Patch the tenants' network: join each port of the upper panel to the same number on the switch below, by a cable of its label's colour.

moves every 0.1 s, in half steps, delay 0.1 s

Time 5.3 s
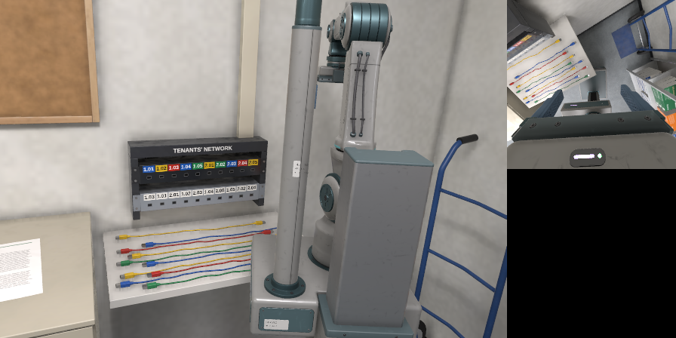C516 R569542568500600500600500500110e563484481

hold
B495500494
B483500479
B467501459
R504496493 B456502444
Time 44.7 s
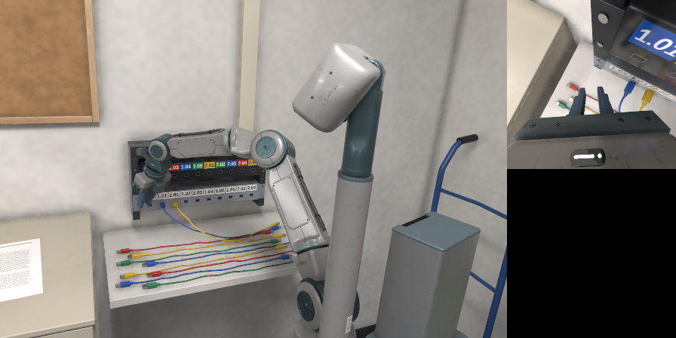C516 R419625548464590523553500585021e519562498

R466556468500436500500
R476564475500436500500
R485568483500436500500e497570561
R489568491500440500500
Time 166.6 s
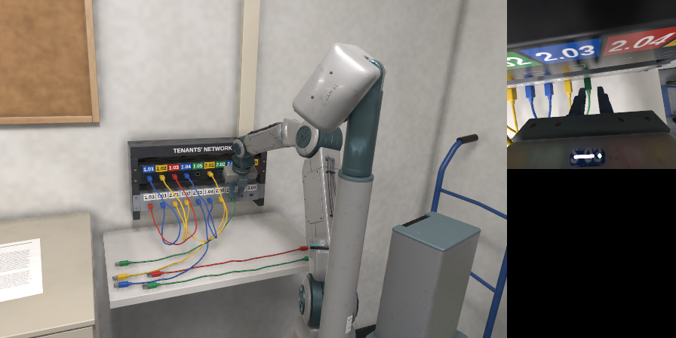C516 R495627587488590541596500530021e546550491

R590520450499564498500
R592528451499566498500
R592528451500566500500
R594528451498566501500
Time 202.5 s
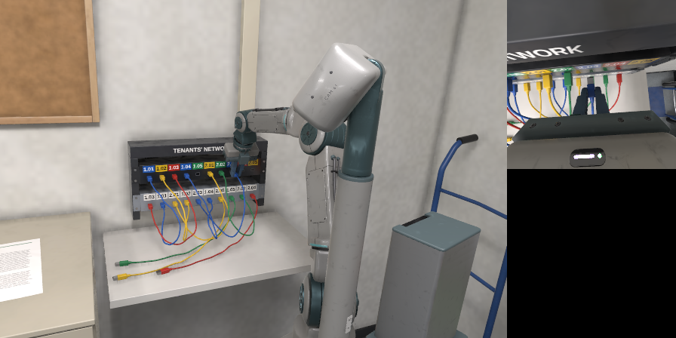C516 R493607585484591539593500537013e548547488

R494500516
R495498512
R496500507
hold
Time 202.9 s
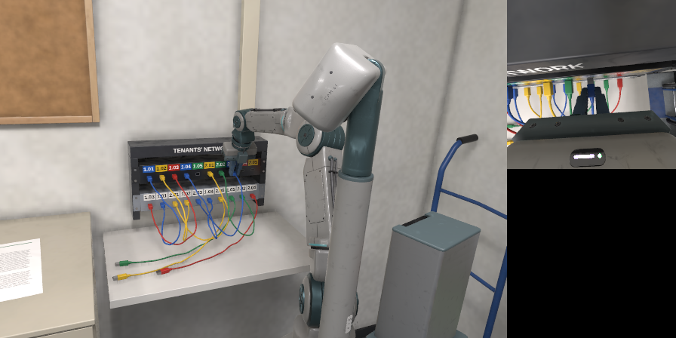C516 R491607588484591539593500537012e547550491

R497500505
hold
hold
R496500509502500501500
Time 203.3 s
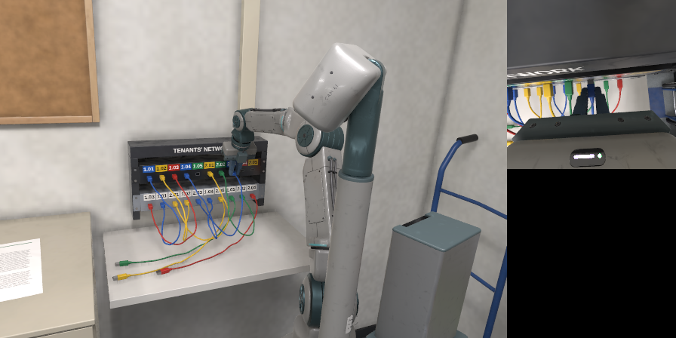C516 R491607589485591539593500537012e547550492

R494500514504500501500
R492500517
R492500517
R491500519505500503500
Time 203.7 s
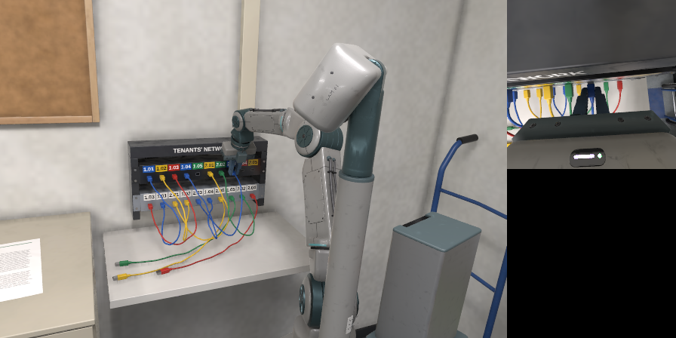C516 R491607590485591539593500537012e546551493

R491500519
hold
hold
R496500507e508498500
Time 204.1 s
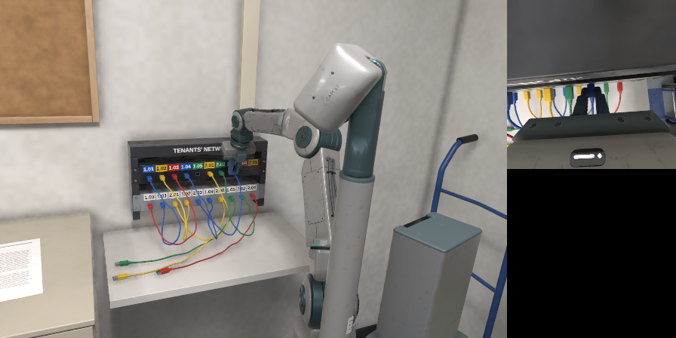C516 R490607591485591539593500537012e546551494

R499500498502500501500
hold
R499500498
R499500498
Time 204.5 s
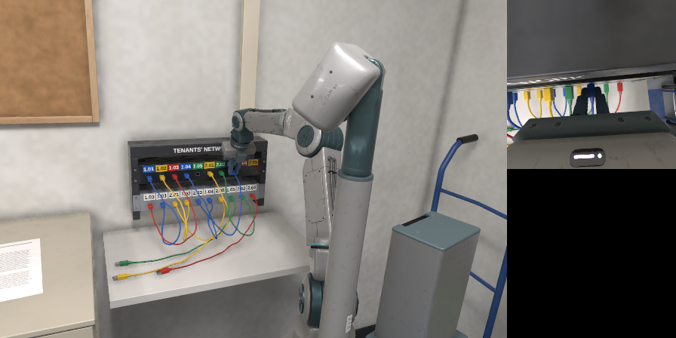C516 R490607591484590540593500537012e547551493

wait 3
R499500498498500501510
R499500498498500501509
hold
hold
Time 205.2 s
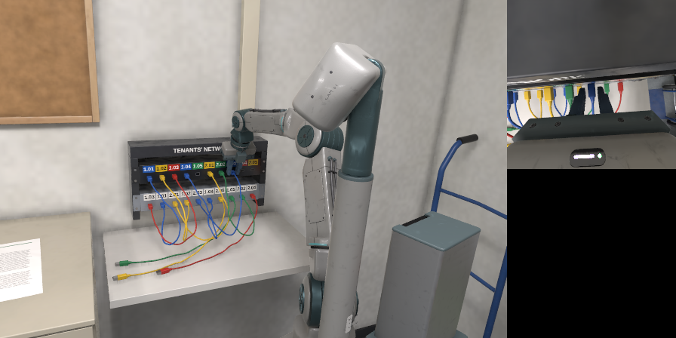C516 R490607590484590540593500537021e547551493

R502496499
R501482489
R498468471500496500500
R478462438500482500500
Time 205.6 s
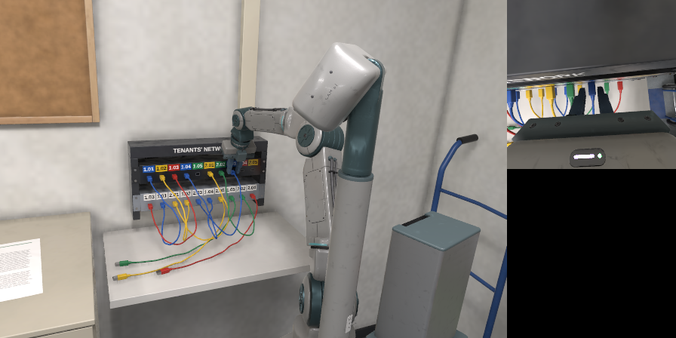C516 R490605589484590539593500537021e547550493

R457468408500470500500
R437482389500460500500
R426496379500456500500
R423502376500454500500
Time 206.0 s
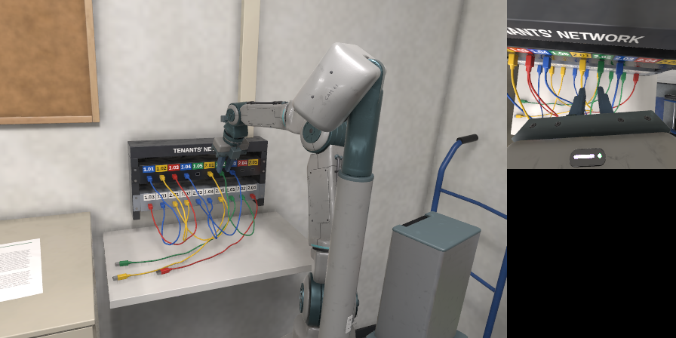C516 R480600570475590535582500557021e548544481

R423502374500454500500
R423502376500454500500
R422504379498454501500e497490468
R421504377498454501500e495494476
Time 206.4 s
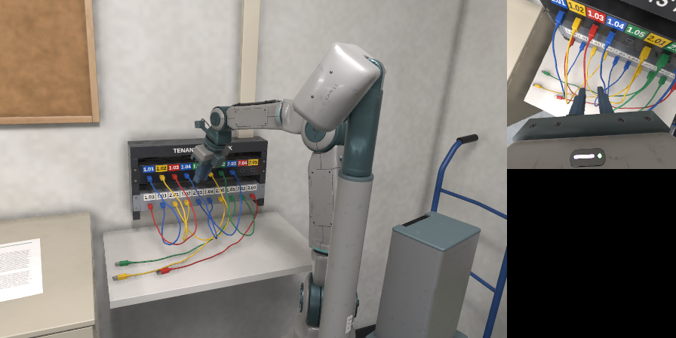C516 R464600544466590526559499581021e547540469

R423502376500454500500
R423502376500452500500
R423504376500452500500
R423516382498454501500
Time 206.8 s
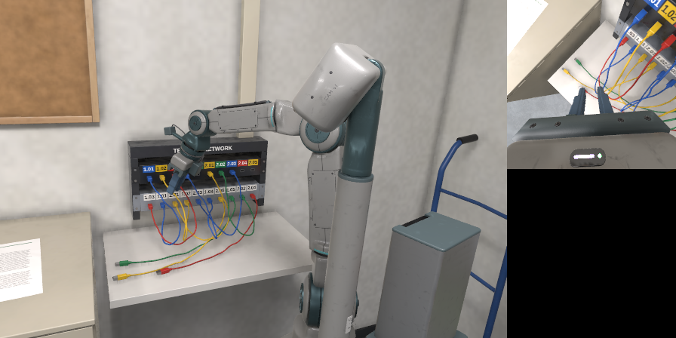C516 R447601518459590513529499596021e545539464

R423534389498454501500
R430570416498454501500e470524569
R442602444500456500500e463536589
R454624471500456500500
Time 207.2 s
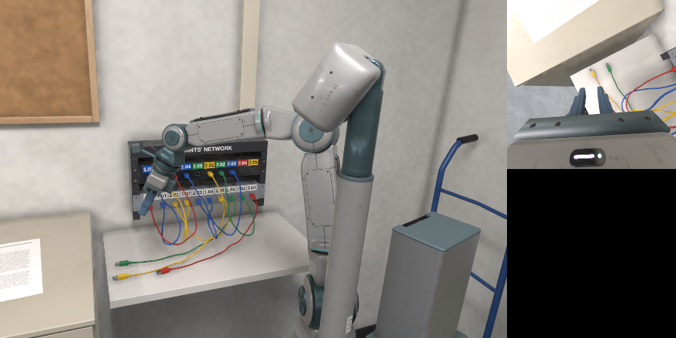C516 R432611498458591498496500600021e540541471

R463630486500456500500
R466630497500458500500
R468624503500462500500
R471604514501476502500
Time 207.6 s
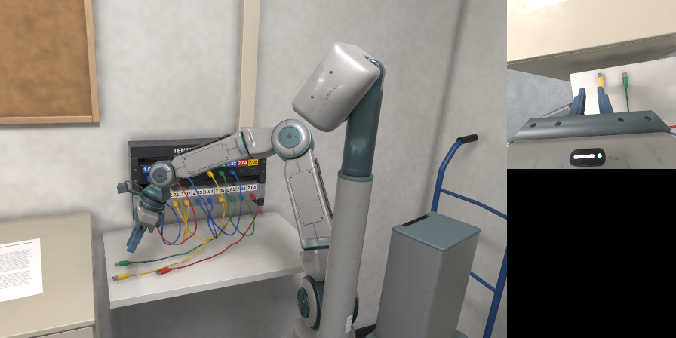C516 R424638495461591486466500594021e530553492

R474580526501490502500
R481548528
R485524527500500500500
R493508519
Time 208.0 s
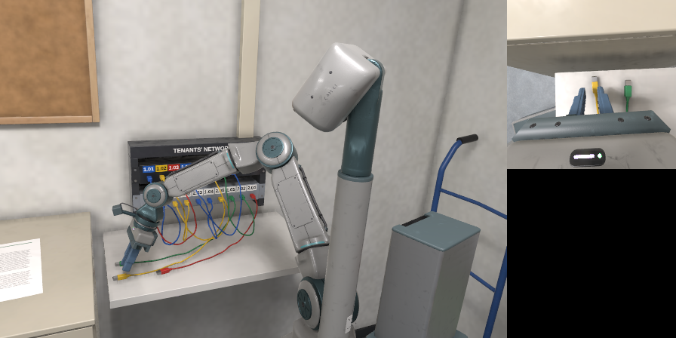C516 R419653500461591482458500591021e522564502

hold
R500498500500500500500
hold
hold
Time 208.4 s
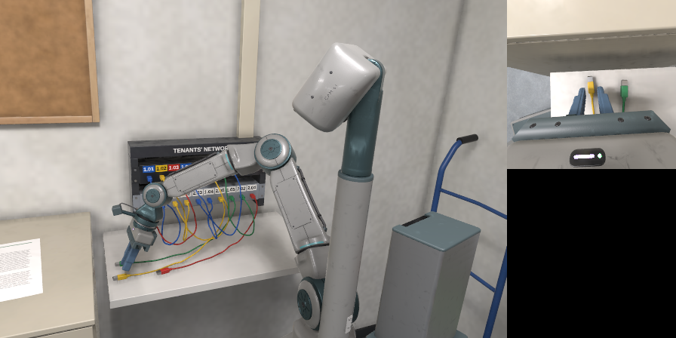C516 R418653502462591482458500591021e521565504

R500500500
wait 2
R497510497
R495520495500498500500
R492530494
R495534495500498500500
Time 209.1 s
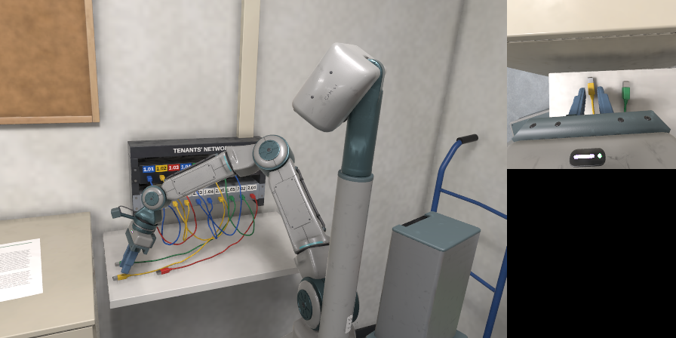C516 R418656501462591482457500590021e520566504

R497530497
R500520500
hold
R500502500500500500478
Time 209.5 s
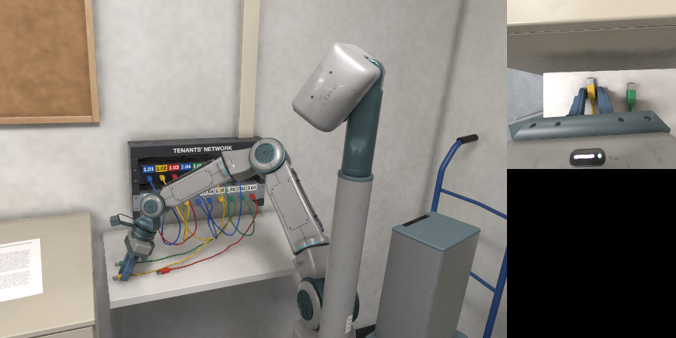C516 R417661500462591482457500590021e518569505

hold
hold
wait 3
R502482501
R510462499500502500500
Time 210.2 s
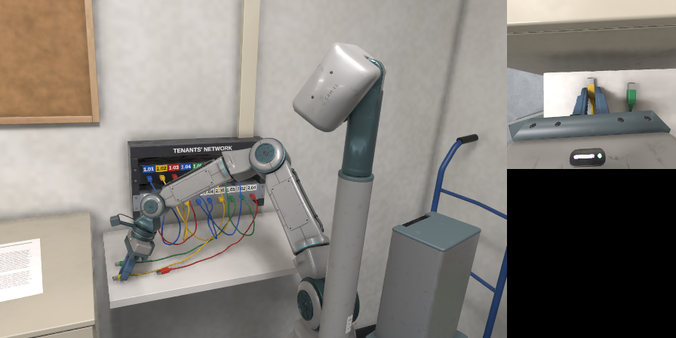C516 R417661500462591482457500590012e518569506

R537446490500512500500
R560440483500522500500
R546410487500530500500
R517382495500534500500e542436430
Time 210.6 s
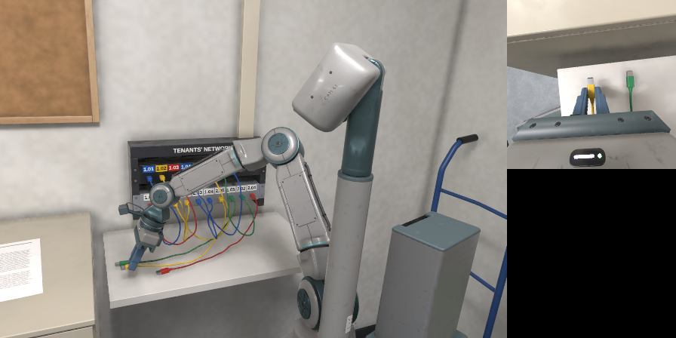C516 R425650498460591486467499594012e525560499

R524378510499536498500e548442428
R557394525498536499500e565444421
R592422540498536501500
R613452547500536500500
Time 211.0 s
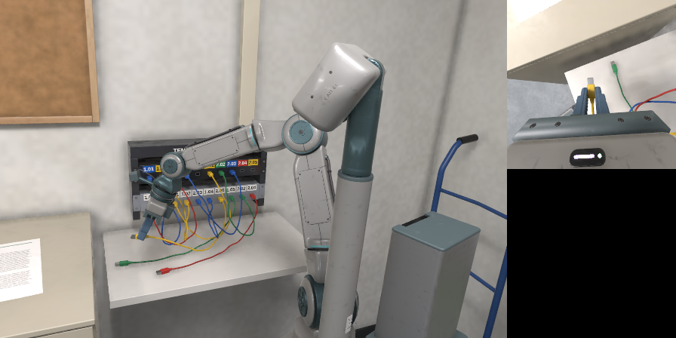C516 R434626501458591497492500600012e537547483

R625472552500536500500e552456375
R629478553499536498500e518464351
R629480553499536498500e478478340
R627480553499536498500
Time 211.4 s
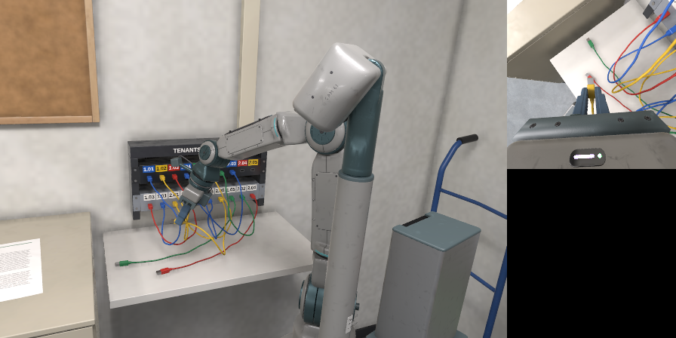C516 R460620512458591508519500598012e547537458

R627478553500536500500
R630476555500536500500
R629476559499536498500
R624476565499536498500e488502487
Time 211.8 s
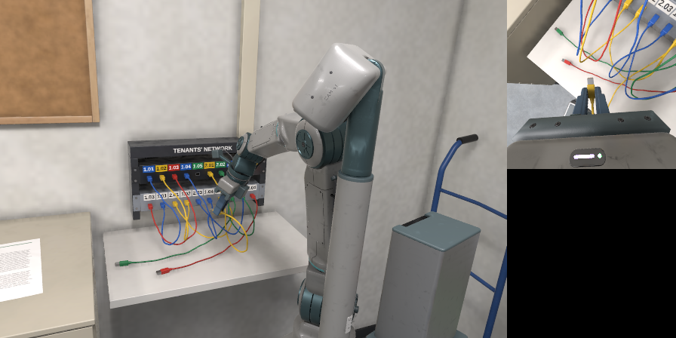C516 R486615522461590518544501590012e540537434

R609474584499538498500
R591472603502538499500
R564474623502536499500
R542474634500536500500
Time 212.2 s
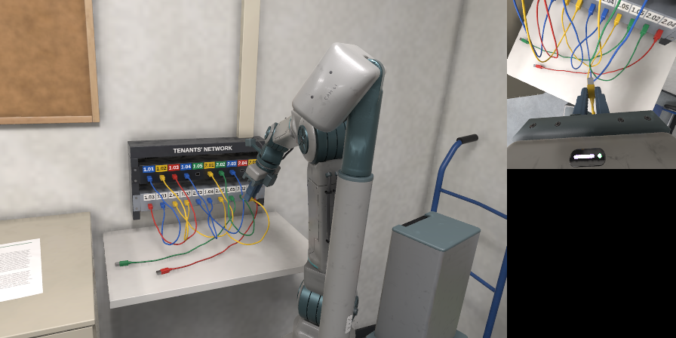C516 R507609540468591528566501575012e541536438

R525472639500538500500
R519472640502538499500
R511480636502536499500
R507490629502534499500
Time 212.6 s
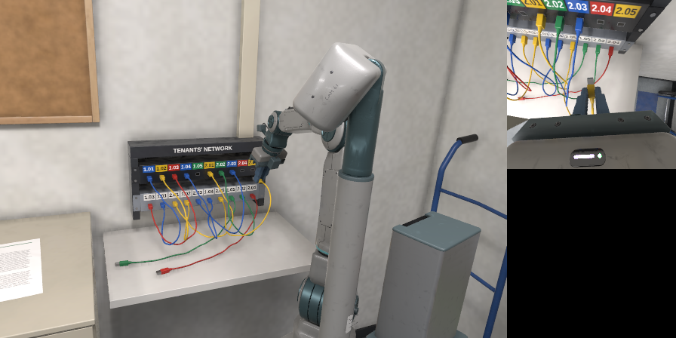C516 R513604568477591535583500555012e556538463

R498504611502530499500
R489514586502522499500
R485520556502512499500
R487518535502506499500
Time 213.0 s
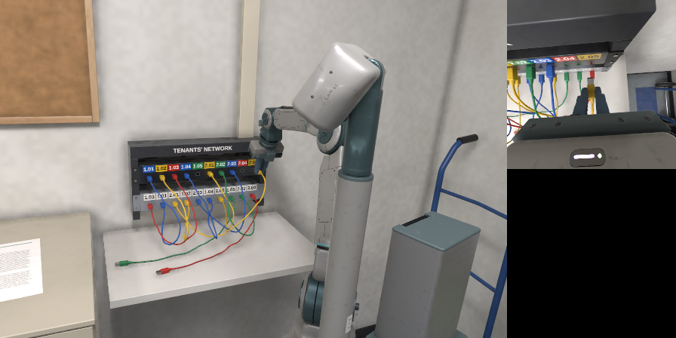C516 R513605590484591539592500538012e559546485

R492510517
hold
hold
hold
hold
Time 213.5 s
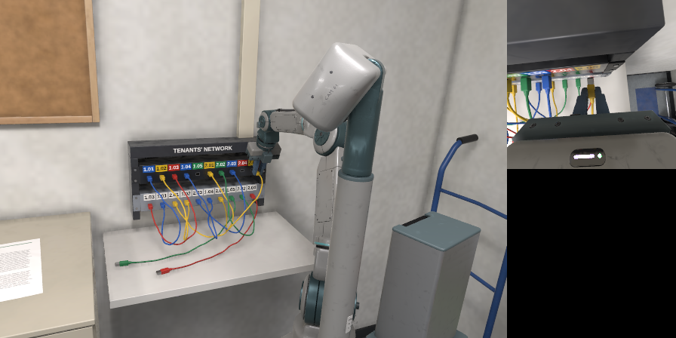C516 R512607593485591540593500537012e557549490

hold
R495500505
R493500512498500501500
R492500517
R494500516
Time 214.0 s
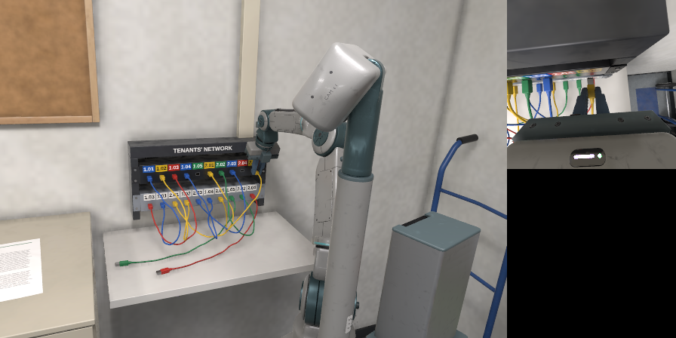C516 R511607594484591539593500537012e557550491

R495498512e504510513
R496500507
R497500505
hold
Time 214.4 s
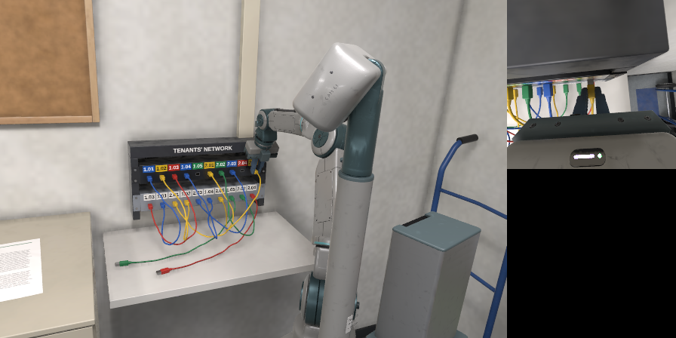C516 R510607597484591539593500537012e557552495

hold
R496500507502500501500
R494500514
R492500517503500503500
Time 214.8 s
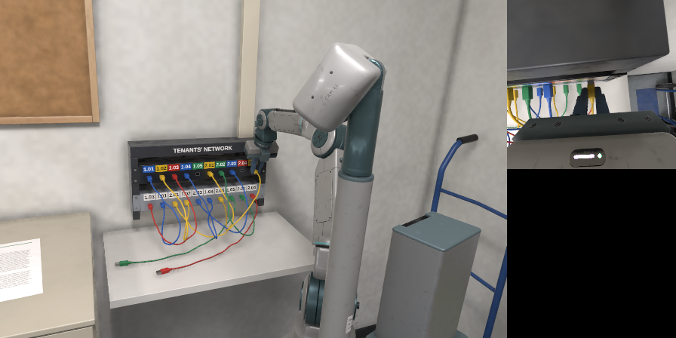C516 R510607597484591539593500537012e557552495

R492500517
R492500517505500503500
R492500517
hold
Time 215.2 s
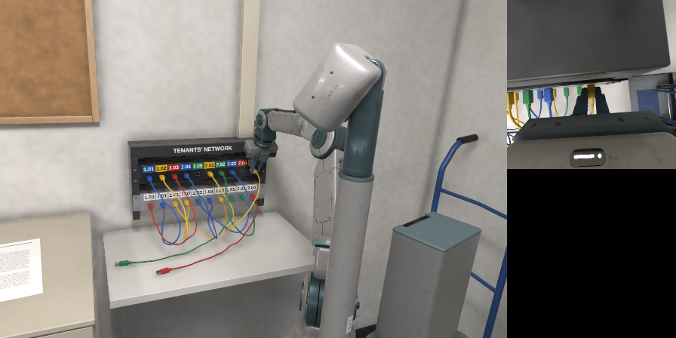C516 R509607599484591539593501537012e556553497

hold
R497500505502500501500
R501500498502500499500
R501500496
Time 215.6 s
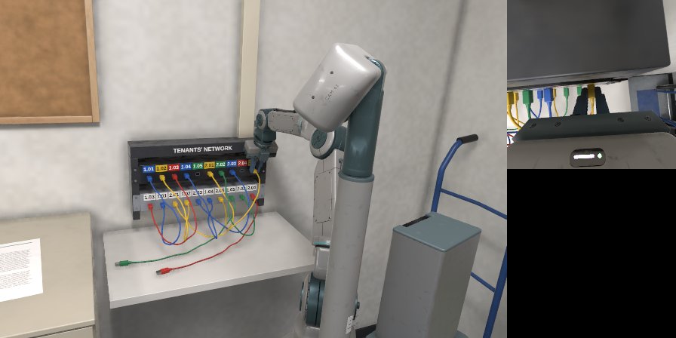C516 R509607599484591539593501537012e556553497

R501500496500500500500
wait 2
R499500498
R499500498498500501510
R500500500498500501509
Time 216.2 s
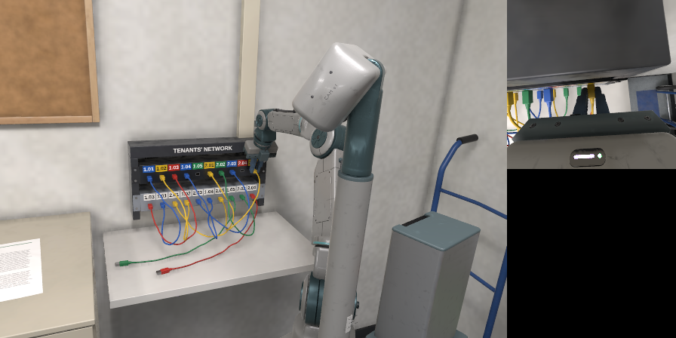C516 R509607599484590540593500537012e556552496

hold
hold
R499496498
R499482488500498500500
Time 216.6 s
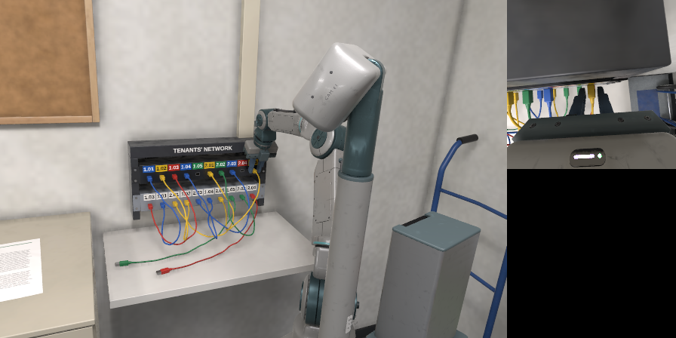C516 R509607599484591539593501537021e556553496

R494466473500496500500
R476462438500486500500
R452470410500474500500
R430482391500466500500
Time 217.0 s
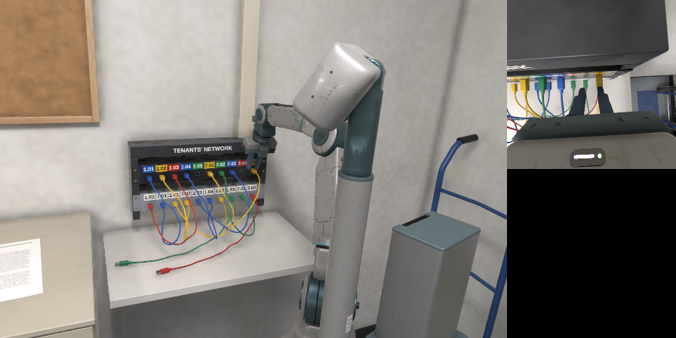C516 R506601590481590538590501543021e557549491

R417494384499462498500
R415500383499460498500e493472438
R414502381500460500500e492478442
R415502383500460500500e489480445
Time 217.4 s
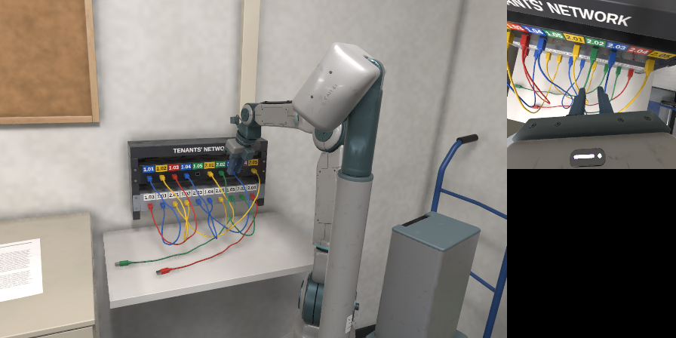C516 R489600566472591532575500566021e555542477

R412502381498460501500e483484449
R412500381498460501500e483486455
R415500383498462501500e482490459
R415502383500462500500e483494468
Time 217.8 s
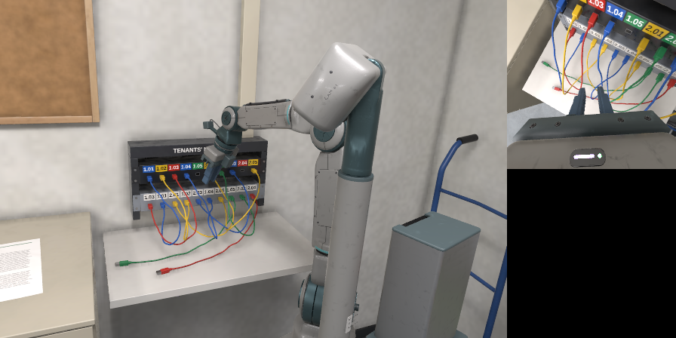C516 R471600542464591523554500584021e552539466

R415502383500460500500
R415500383498460501500
R415504383498460501500
R414518387498462501500
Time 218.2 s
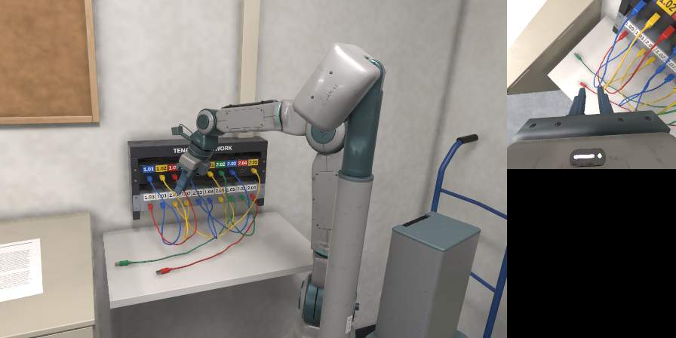C516 R453600518460591512528500596021e548538460

R417536397500462500500
R426570421500462500500
R435602448500462500500e463534598
R449624473498462501500
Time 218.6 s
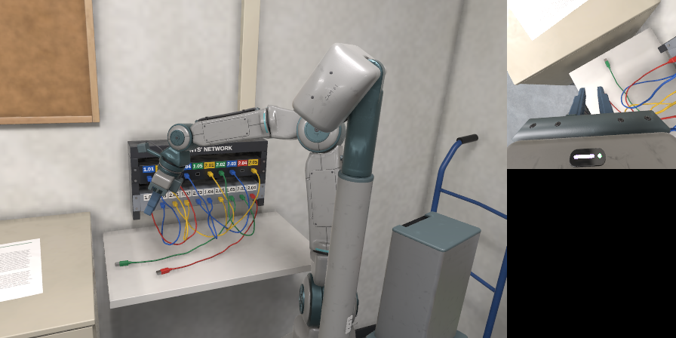C516 R436611498458591500501500600021e543540469

R457632489499462502500
R459634503501466502500
R455628519500472500500
R450606550500484500500
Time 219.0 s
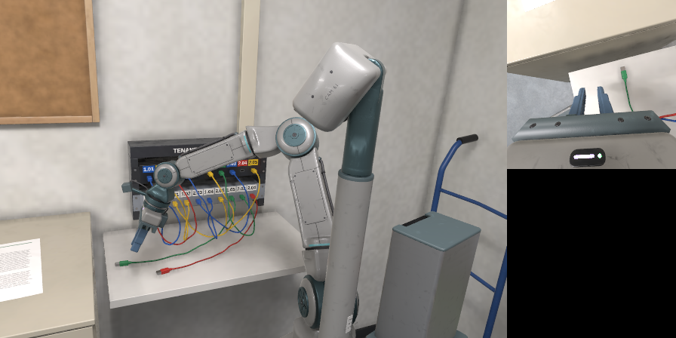C516 R426638497460591489475500597021e533551491

R450578579
R457546589
R465524583
R476508563
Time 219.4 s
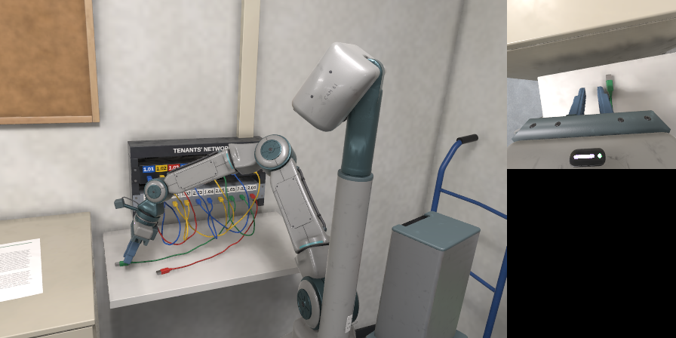C516 R417653511460591487470501595021e521566505

R485502542
R493500519
R498500507
hold
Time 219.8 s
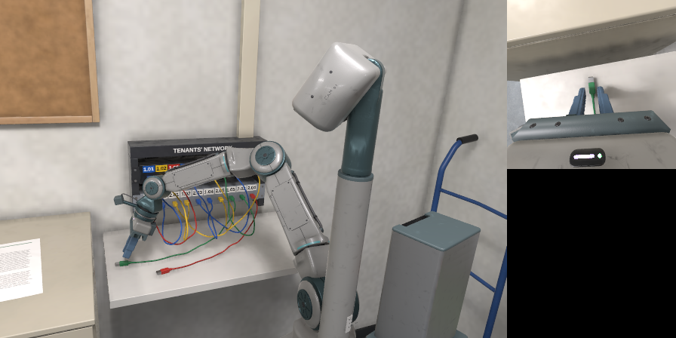C516 R414654519460591487470501595021e518572509

hold
hold
R496518499500498500500
R491536498501496502500e492524515
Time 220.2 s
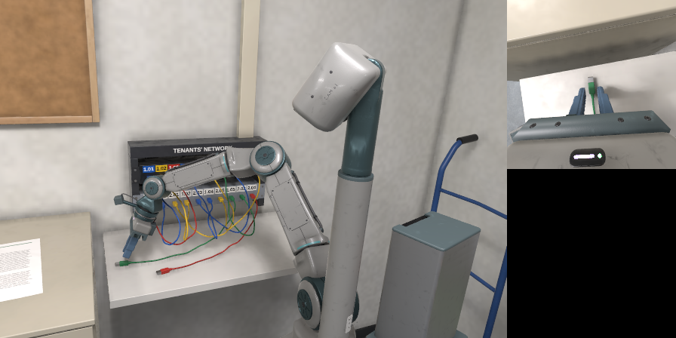C516 R414654519460591487470500595021e518572509

R493542498
R498532499
R500516500
R500506500500500500478
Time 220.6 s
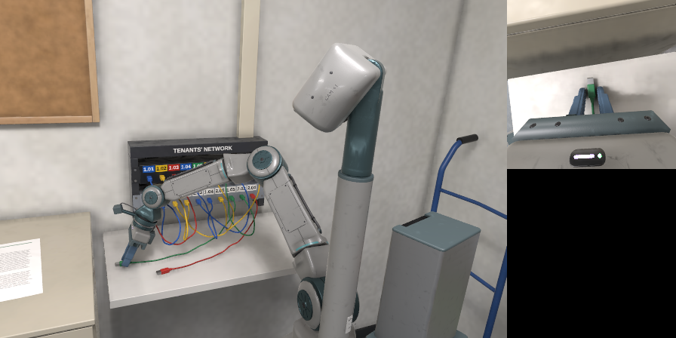C516 R413661518460591487468500595021e517576511

hold
hold
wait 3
R505482496
R516464489500502500500
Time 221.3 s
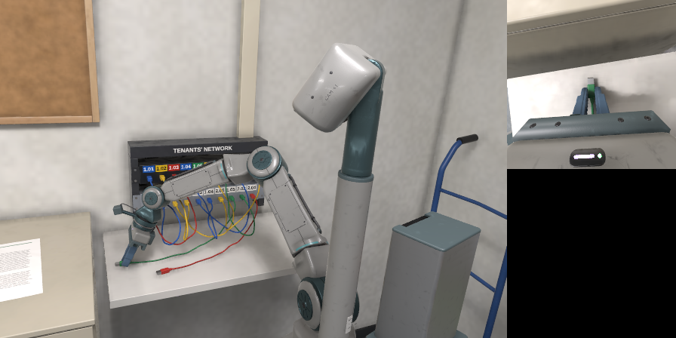C516 R413661519460590487468500595013e517576511

R545452469500512500500
R576458445500524500500
R601470430499532498500
R602478427499536498500
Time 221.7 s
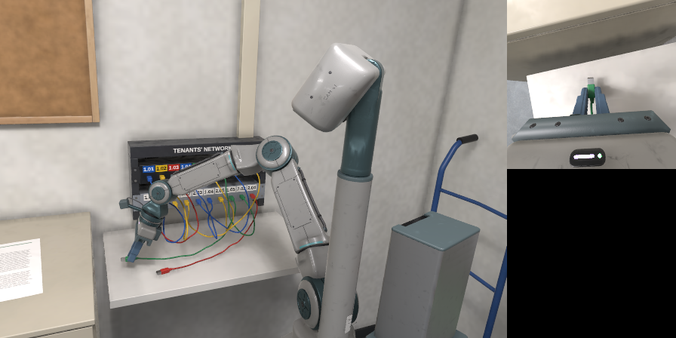C516 R421653513458590491477500597013e524564504

R570454447499538498500
R534416474499540498500
R521386500498540499500
R530378518498540501500
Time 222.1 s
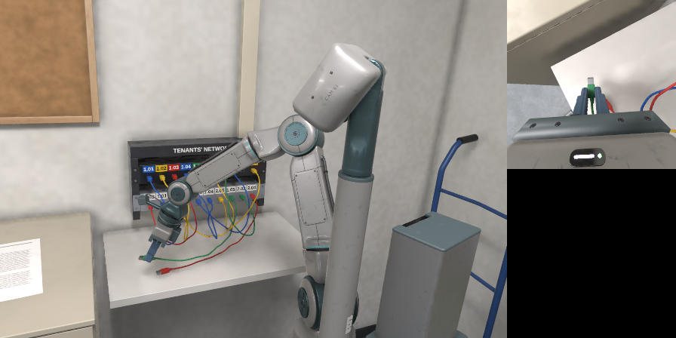C516 R436643502458591502504499600013e535546482

R566396533500540500500
R600426545500540500500
R620448551499540498500
R626458556499540498500
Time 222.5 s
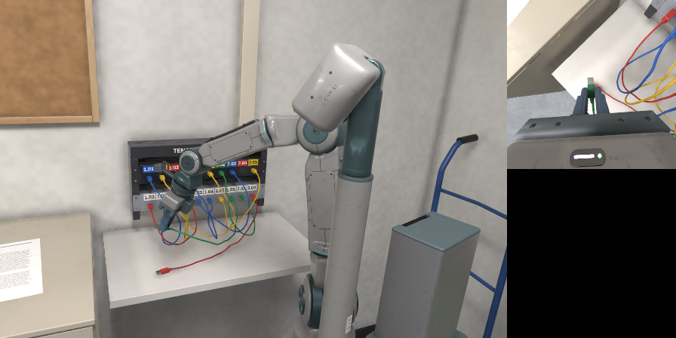C516 R449622507460590514533500594012e544538459

R622462565499540498500
R611460577500540500500
R571458603500540500500
R527458623499542498500
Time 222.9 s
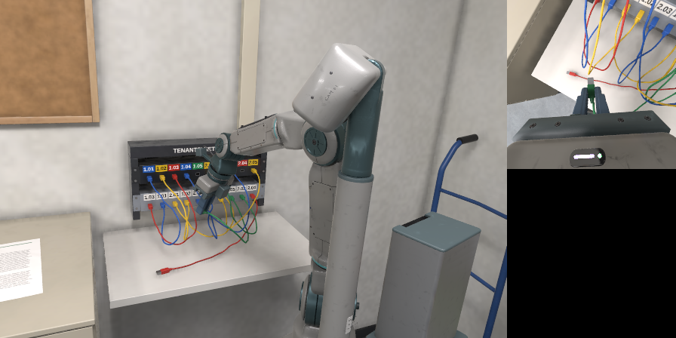C516 R474613520465590525559501581012e543536437

R486462635499542498500
R461466634502540499500
R447474629502540501500
R446488625502538501500e470550644
